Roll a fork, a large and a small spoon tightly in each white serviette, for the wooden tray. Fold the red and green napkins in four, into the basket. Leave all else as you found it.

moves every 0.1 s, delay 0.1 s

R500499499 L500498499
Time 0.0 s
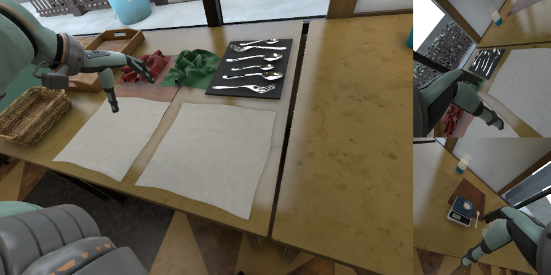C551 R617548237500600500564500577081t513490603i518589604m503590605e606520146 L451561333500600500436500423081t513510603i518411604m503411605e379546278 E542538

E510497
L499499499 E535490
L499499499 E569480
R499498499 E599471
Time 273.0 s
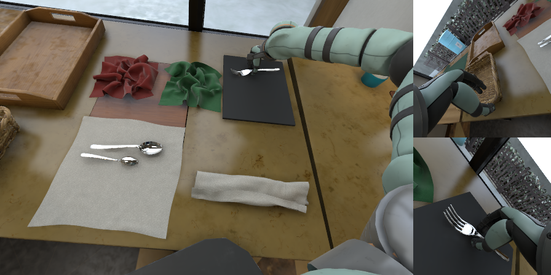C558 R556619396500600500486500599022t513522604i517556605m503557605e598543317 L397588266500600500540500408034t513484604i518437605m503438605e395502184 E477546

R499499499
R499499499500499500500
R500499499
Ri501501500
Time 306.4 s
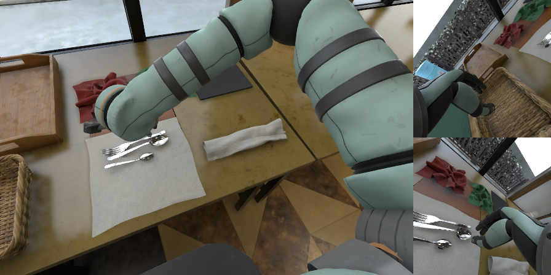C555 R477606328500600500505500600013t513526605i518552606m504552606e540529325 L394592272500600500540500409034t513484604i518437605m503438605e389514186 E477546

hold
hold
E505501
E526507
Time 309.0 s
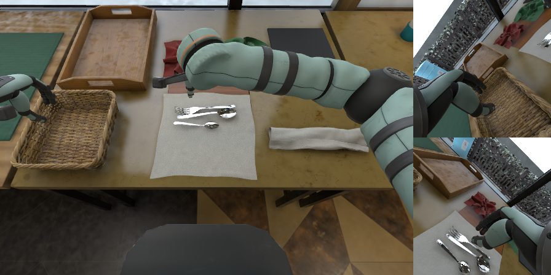C562 R498600341488599500490499599013t513526605i518552606m504552606e577573302 L419590314500600500502500400034t513484604i518437605m503438605e381512236 E500552

R555512533504503497500e509556468
R563520526501505494500e507548467
R562524517499506492500e505537470
R553523509498506493500e504527475
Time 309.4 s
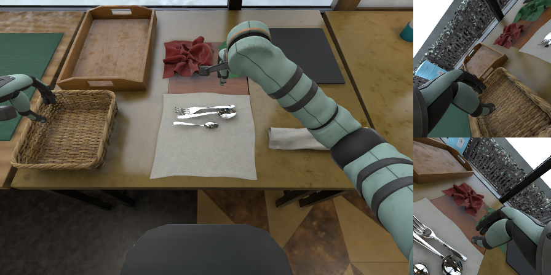C562 R523608353495600502495498600013t513526605i518552606m504552606e581594288 L419590314500600500502500400034t513484604i518437605m503438605e381512236 E500552

R537516504498504495500e502518483
R520508501499502497500e500508492
hold
hold
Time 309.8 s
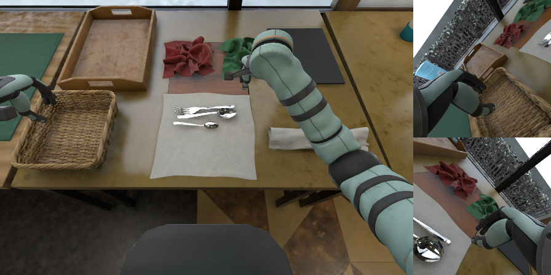C562 R533613355499600499499501600013t513526605i518552606m504552606e582599283 L419590314500600500502500400034t513484604i518437605m503438605e381512236 E500552

hold
hold
L500498499
L499498501501499500500
L498498505502498499500
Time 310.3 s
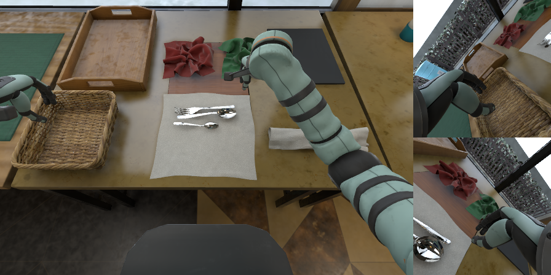C562 R533613355500600500499500600013t513526605i518552606m504552606e582599284 L419590314500600500502500400034t513484604i518437605m503438605e380513236 E500552

L497499510503497499500
L496500515504496499500e484540505
L497501519504494498500
L500503523503494497500
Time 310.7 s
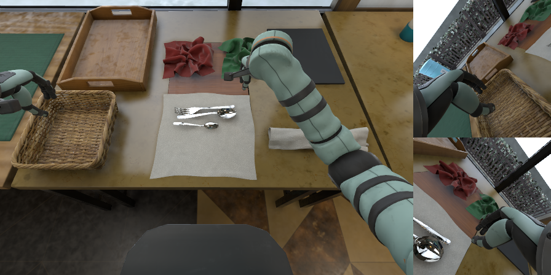C562 R533613355500600500499500600013t513526605i518552606m504552606e582599284 L417591320502600505508505400034t513484604i518437605m503438605e375527238 E500552

R501499499 L505506525503494497500
L513509527502495498500e500566527
L522510529501496498500e510569536
L531510529499497498500e521566542
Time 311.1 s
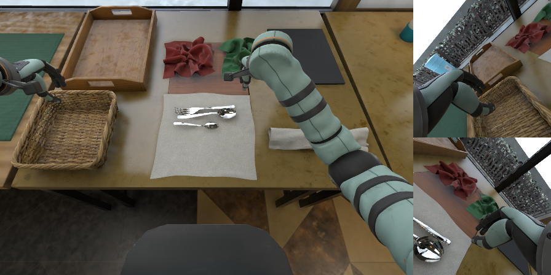C562 R533613355500600500499500600013t513526605i518552606m504552606e582599284 L421594332506600508516507402034t513484604i518437605m503438605e375555250 E500552

L540508528498500498500e531560546
L549506525498502499500e541552547
L556503521498503501500e548544547
L560498517498505502500e553534544
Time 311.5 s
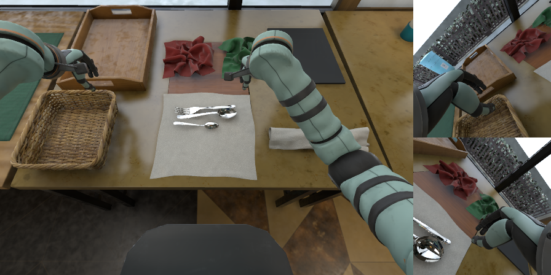C562 R533612355500600500499500600013t513526605i518552606m504552606e582599283 L439598344508600504516503401034t513484604i518437605m503438605e391577270 E500552

L559494512498507503500e554526539
L555491507499507504500e552518533
L549491503499506504500e547512526
L540490501500506503500e539506519
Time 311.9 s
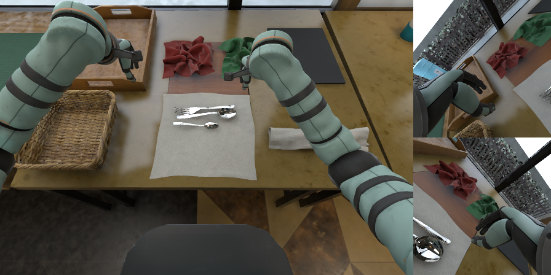C563 R533612354500600500499500600013t513526605i518552606m504552606e581599283 L463596350504600500507500400034t513484604i518437605m503438605e413585285 E500552

L530491499501505503500e529503512
L518494498e518502507
L507497498500501500500
hold
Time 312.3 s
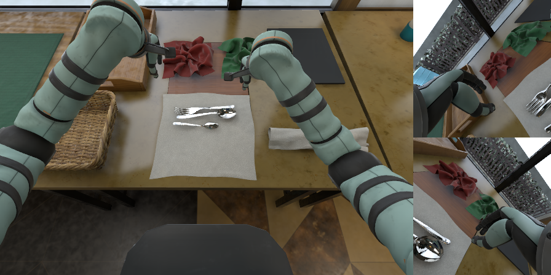C562 R533613354500600500499500600013t513526605i518552606m504552606e581599283 L474594350500600500501500400034t513484604i518437605m503438605e421586289 E500552

L499498499500500500500
hold
Rm500501500 L500499499t500499500i500501500m500501500
R500502500t500494500i500506500m500507500 L502509502t500497500i500503500
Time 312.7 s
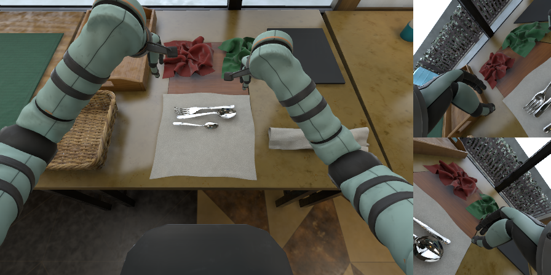C562 R533612354500600500499500600013t513526605i518552606m504552606e581599283 L474594350500600500501500400034t513484604i518437605m503438605e421586289 E500552

R500507501t500491500i500509500m500510500 L503521505t500500501i500501500
R501510502 L503527507t500500501
R500510502t500495500 L504528507
R500509502 L504527507
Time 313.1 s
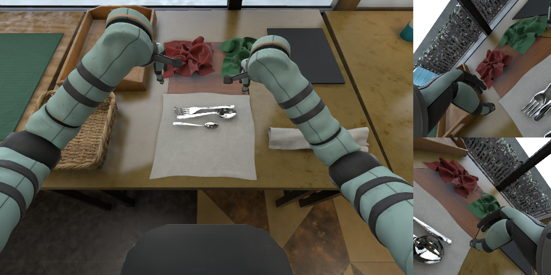C562 R533617356500600500499500600030t513518605i518561606m504561606e582600282 L476605353500600500501500400032t513483605i518438605m503439605e423590286 E500552

R500509502 L503528506
R500509502 L503528506
R500509502 L504527507
R500509501 L503523505
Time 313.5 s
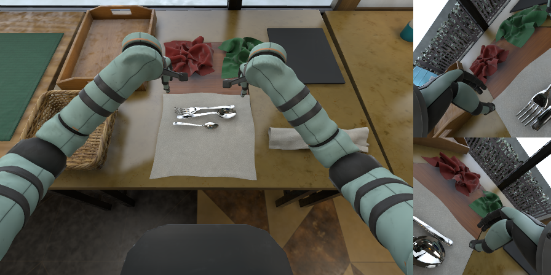C562 R533622357500600500499500600031t513518605i518561606m504562606e582600282 L477618357500600500501500400032t513483605i518438605m503439605e424593284 E500552

R500509501 L501518502
R500508501 L500514501
R500508501 L500513500
R501505500 L500508499
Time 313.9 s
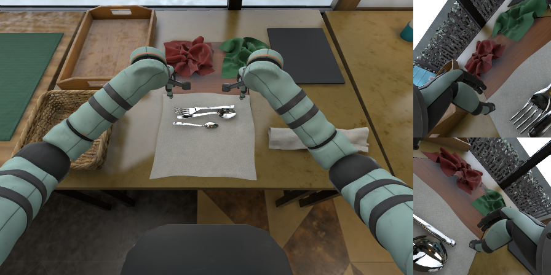C562 R533626358500600500499500600031t513518605i518561606m504562606e582601281 L477626358500600500501500400032t513483605i518438605m503439605e425595283 E500552

R500501499 L500502499
R500499499
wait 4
R499498499 L499498500
hold
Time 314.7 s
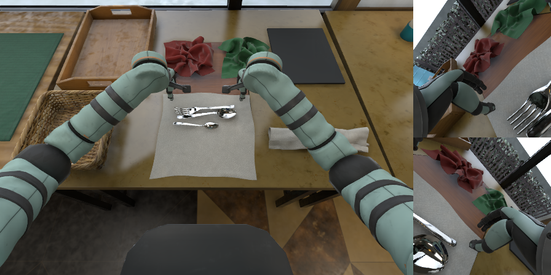C562 R533627358500600500499500600031t513518605i518561606m504562606e582601281 L477627358500600500501500400032t513483605i518438605m503439605e425595283 E500552

hold
hold
Le493488507
Le485476514
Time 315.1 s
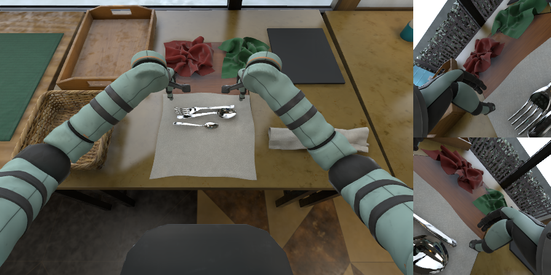C562 R533627358500600500499500600031t513518605i518561606m504562606e582601281 L477627358500600500501500400032t513483605i518438605m503439605e423594284 E500552

L500498499e484470516
Le486468517
Le489466516
Le493474512
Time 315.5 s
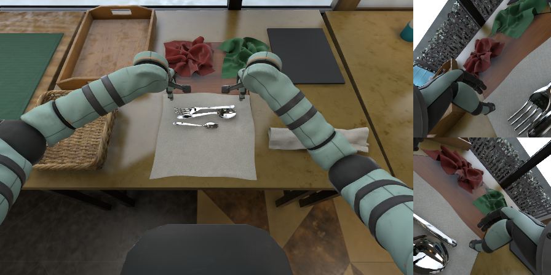C563 R533627358500600500499500600031t513518605i518561606m504562606e582601281 L477627358500600500501500400032t513483605i518438605m503439605e417580290 E500552

hold
hold
hold
L500498499
hold
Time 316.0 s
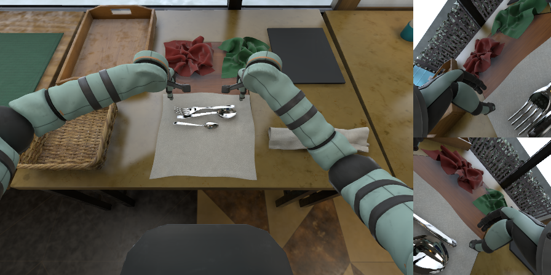C563 R533627358500600500499500600031t513518605i518561606m504562606e582601281 L477627358500600500501500400032t513483605i518438605m503439605e416577292 E500552

R500498499e509489507
Re520477515
Re523471518
R501498499500500500500e521469519
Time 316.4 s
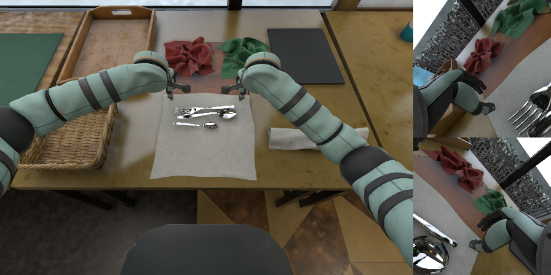C562 R532627358500600500499500600031t513517605i518561606m504562606e589593286 L477627358500600500501500400032t513483605i518438605m503439605e416577292 E500552

R500498499e517466519
Re513467516
R501498499
R501498499
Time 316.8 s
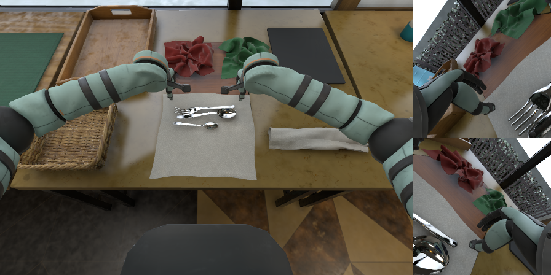C562 R533627358500600500499500600031t513517605i518561606m504562606e595581292 L477627358500600500501500400032t513483605i518438605m503439605e416577291 E500552

hold
hold
R500501498t500499500i500501500 L499501498
R501504496e500500500 L498505496
R501506495 L498506495
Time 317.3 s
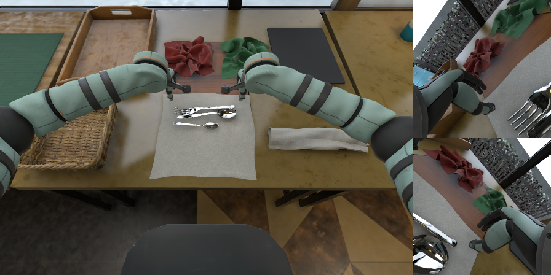C562 R533628358500600500499500600032t513517605i518561606m504562606e595582291 L477628358500600500501500400032t513483605i518438605m503439605e415577291 E500552

R501505495 L499505496
R500504496 L500504497
R500502498 L500503498
R500502499 L500502499
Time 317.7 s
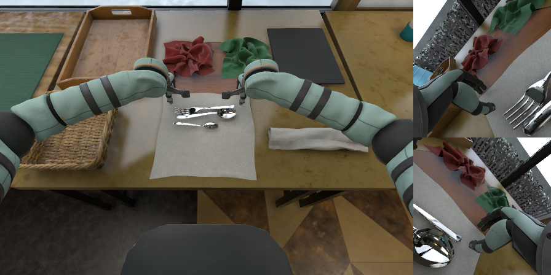C562 R533631356500600500499500600033t513517605i518562606m504562606e595583291 L477631357500600500501500400032t513483605i518438605m503439605e415579290 E500552

R500502499 L500501499
R500501499 L500501499
R500501499 L500501499
L500500499
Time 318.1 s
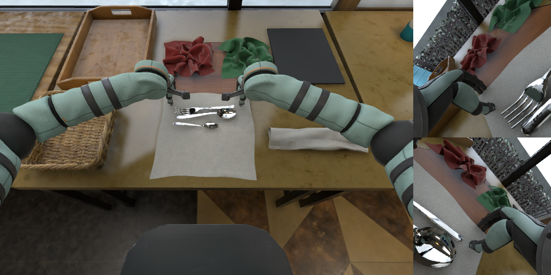C562 R533632356500600500499500600033t513517605i518562606m504562606e595583290 L477632357500600500501500400032t513483605i518438605m503439605e416579290 E500552

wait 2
R500499499 L500499499
R500500499 L500500499
R500500499 L500501499
R500501499 Lt500500499
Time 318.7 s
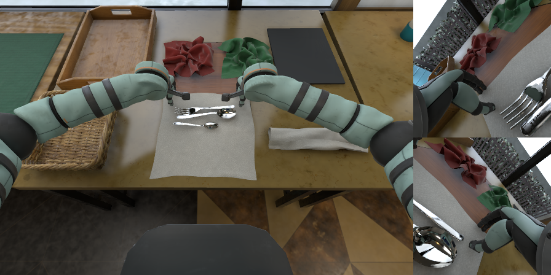C562 R533632357500600500499500600033t513517605i518562606m504562605e595583291 L477632357500600500501500400032t513483605i518438605m503439605e416580290 E500552

Rm499501500
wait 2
Rt500504500i500496500m500497500 Lt500498500i500503500m500502500
Rt500506500i500493500m500495500 Lt500496500i500505500m500505500
L500501499
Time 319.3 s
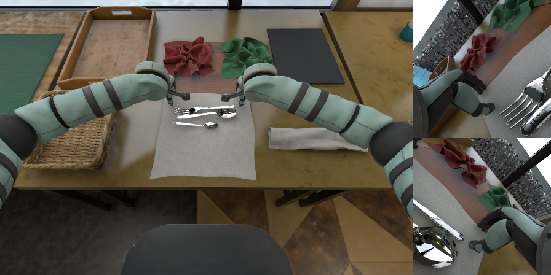C562 R533633357500600500499500600030t512518605i518561606m503561605e595584291 L477633357500600500501500400030t513482604i518439605m503440605e416580290 E500552

R500500499t500506500i500492499m500495500 Lt500496500i500505500m500505500
Rt500505500i500492499m500495500 Li500505500m500505500
Rt500505500i500493500m500495500 Lt500497500i500505500
Rt500506500i500495500m500495500 Lt500497500i500505500m500505500
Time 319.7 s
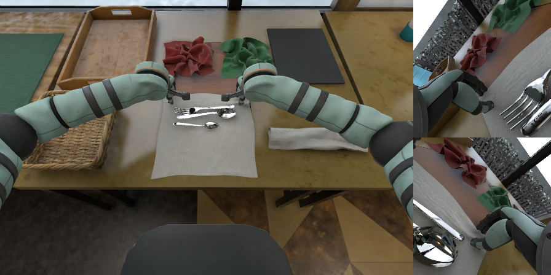C562 R533632357500600500499500600018t512523605i518552605m503555605e595584291 L477632357500600500501500400021t513478604i518445605m504446605e416580290 E500552

Rt500507500i500494500m500495500 Lt500497500i500505500m500505500
Rt500506499i500493499m500495500 Lt500497500i500505500m500505500
R501501499t500507499i500494500m500495500 Lt499497500i500505500m500505500
Rt500507499i500494499m500495500 Lt499496500i500505500m500505500
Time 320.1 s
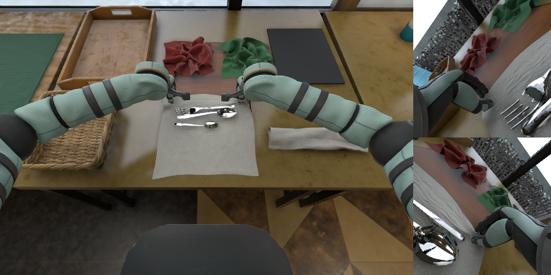C562 R533632357500600500499500600007t513528605i518546606m503549605e595583291 L477632357500600500501500400012t513475604i518450605m504452605e416580290 E500552

Ri500494499m500495500 Li500505500m500505500
Rt500506500i500493498m500495500 Lt500496500i500506500m500505500
Rt500506500m500494500 Lt500496500i500506499m500505500
Rt500502500m500494500 Lt500496500i500506498m500505500
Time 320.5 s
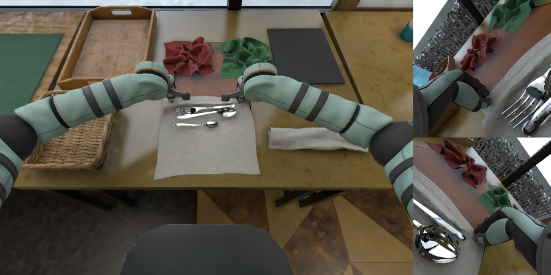C562 R533632357500600500499500600000t513532605i519541605m503544606e595583291 L477632357500600500501500400002t513471604i518456606m504457605e416580290 E500552

Rt500507498i499496499m500497499 Lt500496500i500505498m500504500
Rt500513495i498493497m501496497 Lt500495500
Rt501519493i498490495m501495496
R500501500500501500500t501519493m501494497 Lt500493500
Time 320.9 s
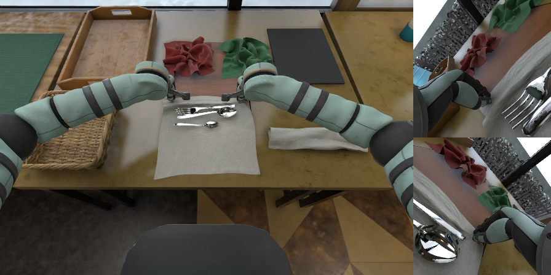C562 R533632357500600500499500600000t513533605i518539604m503541605e595584291 L477632357500600500501500400000t512469605i518460604m503461605e416580291 E500552

Lt500493500
Lt500491499
Lt501492498i499500500m500502499
R501501499 L499501499t501486495i499505498m500504498
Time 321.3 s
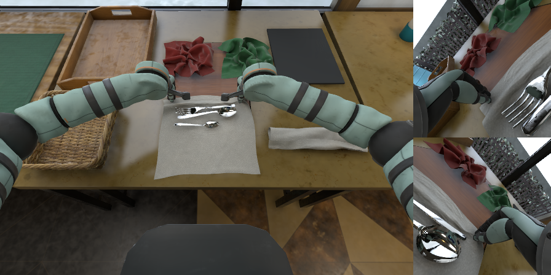C562 R533632357500600500499500600000t512533605i515540604m504541606e595584291 L477632357500600500501500400000t512467606i518459605m503461606e416580291 E500552

Lt502482493i498509496m501505497
L500501500t502482493i498510496
hold
hold
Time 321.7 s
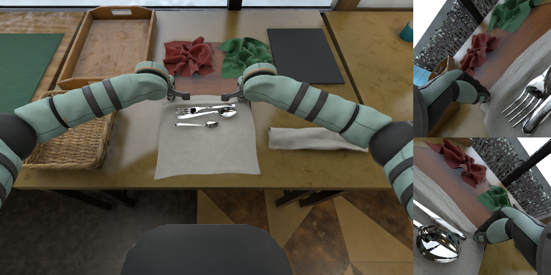C562 R533632357500600500500500600000t512533605i515540604m504541606e595584291 L477632357500600500501500400000t512463605i516457605m504463605e416580290 E500552

hold
L500501499i501512495
hold
hold
hold
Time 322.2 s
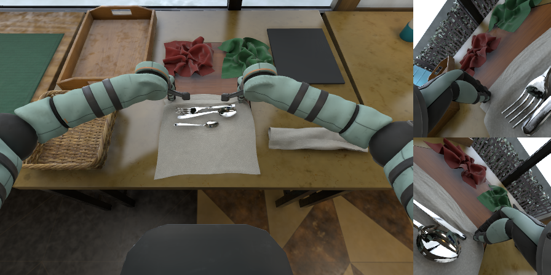C562 R533632357500600500500500600000t512533605i515540604m504541606e595584291 L477633357500600500501500400000t513462605i521460605m505463605e416580290 E500552

L500502499i496508496
hold
hold
Li498510496
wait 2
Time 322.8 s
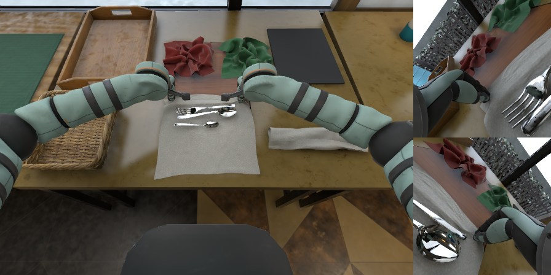C562 R533632357500600500500500600000t512533605i515540604m504541606e595584291 L477633357500600500501500400000t512462605i517457606m505463605e416580290 E500552

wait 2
R501499500 L499499499500500501500
R501497500500499499500 L499496499
R501494499501499499500 L500493498502500500500
R501492497503500500500 L500492497503500500500
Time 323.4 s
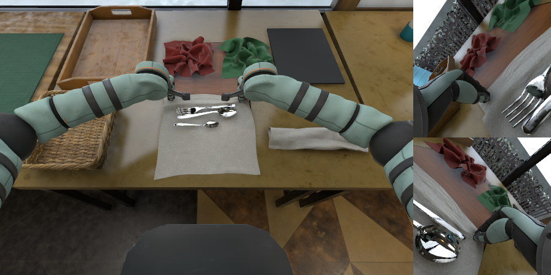C563 R533632356500600500499500600000t512533605i515540604m504541606e595583290 L476632357499600500501500400000t512462605i517457606m505463605e415579290 E500552

R500492496504500500500 L500492497503500500500
R500492497503500500500 L500492497503500500500
R500492498503500500500 L500492497503500500500t500501500i501501500m499496501
R500493498503500500500 L500494498503500500500
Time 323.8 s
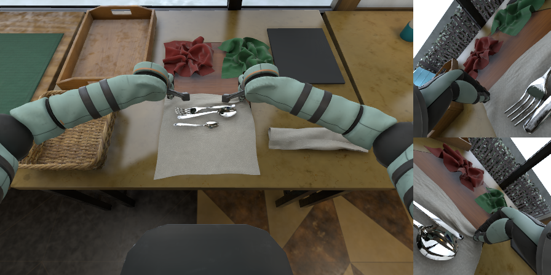C562 R533629356500600505499495600000t512533605i515540604m504541606e597583290 L476629356500600505501505400000t512462605i517457606m505463605e414579289 E500552

L500496499m499496501
Lt500499499i500502499
hold
hold
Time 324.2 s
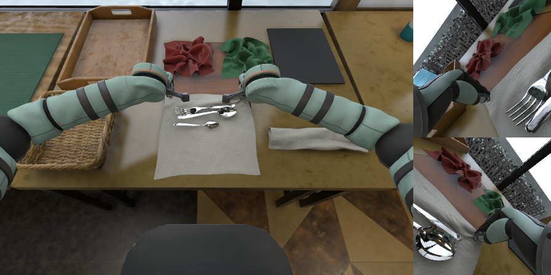C562 R533628356500600507499493600000t512533605i515540604m504541606e597583289 L476628356500600507501507400000t513464605i518457606m504461605e413579289 E500552

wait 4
Lm500499500
hold
hold
Lt500497499
Li501500500
Lt500499499i501498500m500499500
L500499498t500506500i501491502m500492501
L500500498t500516500i501482502m500482502
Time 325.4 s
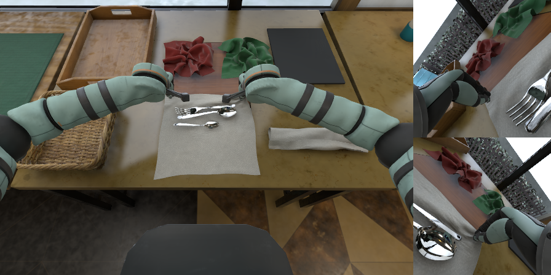C562 R533628356500600507499493600000t512533605i515540604m504541606e597583289 L476628356500600507501507400000t512465604i519459605m504459605e413579289 E500552

Lt500520500i501482501m500481501
L500500499499500500500i500482499m500487499
L499500499t501508500m500493499
Li499494498
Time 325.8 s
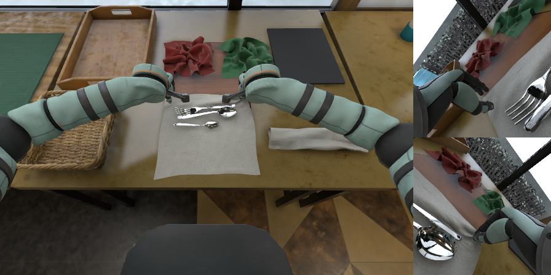C562 R533628356500600507499493600000t512533605i515540604m504541606e597583289 L476629356500600506501506400031t511484605i519440607m503440605e413579289 E500552

R500498499 L499499499
L500500499
L500500499499500500500t500499500
Li500501500
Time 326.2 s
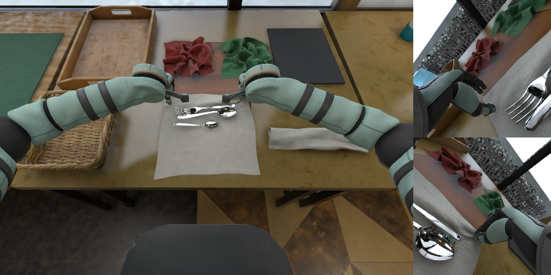C562 R533628356500600507499493600000t512533605i515540604m504541606e597583289 L476629356500600506501506400036t512485605i518437605m503438605e413580289 E500552

L500499499
hold
hold
L500500497
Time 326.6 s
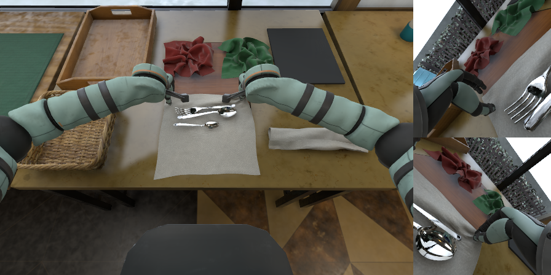C562 R533628356500600507499493600000t512533605i515540604m504541606e597583289 L476629356500600505501505400034t512484605i518438605m503438605e413580289 E500552

L499502495499500500500
L499503495498500500500
L500503495
L500503496499500500500
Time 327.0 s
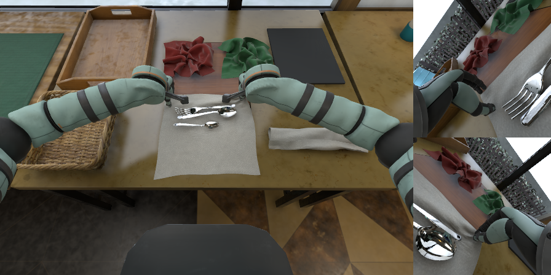C562 R533628356500600507499493600000t512533605i515540604m504541606e597583289 L476631354500600503501503400034t512484605i518438605m503438605e413580288 E500552

L500503498
L500503499
L500502499
hold
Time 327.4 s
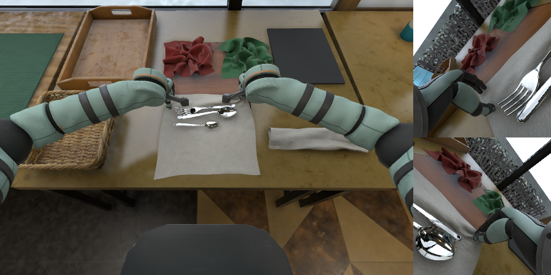C562 R533628356500600507499493600000t512533605i515540604m504541606e597583290 L476632354500600503501503400034t512484605i518438605m503438605e413581288 E500552

Lt501500500
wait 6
Lt502500500
hold
hold
Lt501495500i500505500m500505500
hold
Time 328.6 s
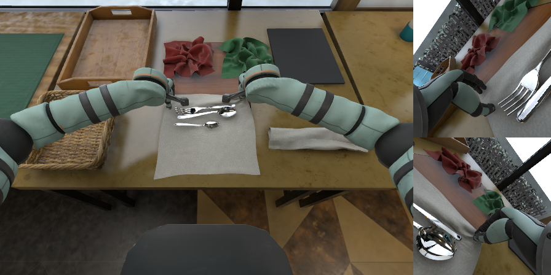C562 R533628356500600507499493600000t512533605i515540604m504541606e597583290 L476632354500600502501502400033t512484604i518439605m503438605e413581288 E500552

L500502499i500505500m500505500
Lt500496500i500505500m500505500
Lt500496500i500505500m500505500
L499501500t501495500i500505500m500505500
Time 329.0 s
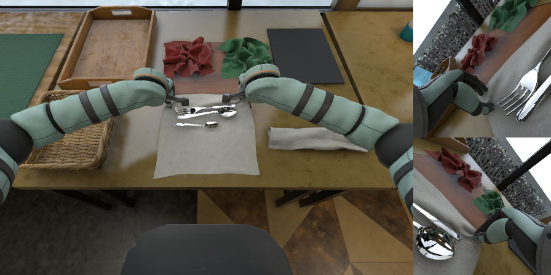C562 R533628356500600507499493600000t512533605i515540604m504541606e597583290 L476632354500600502501502400024t512482604i518445605m503445606e413581288 E500552

Li500505500m500506500
Lt501495500i500505500m500506500
Lt501494500i500505500m500506500
Li500505500m500506500
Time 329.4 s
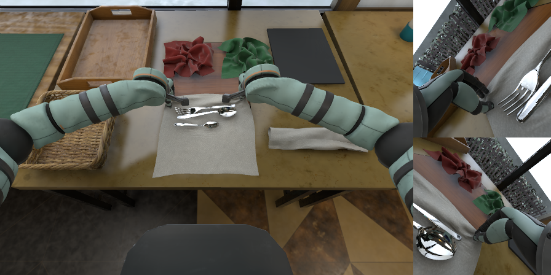C562 R533628356500600507499493600000t512533605i515540604m504541606e597583290 L476632354500600502501502400015t512479605i518451605m503452606e413581288 E500552

Lt500494500i500505500m500506500
Lt500494500i500506500m500506500
Lt500493500i500506500m500506500
L499502499t500493499i500506498m500505499
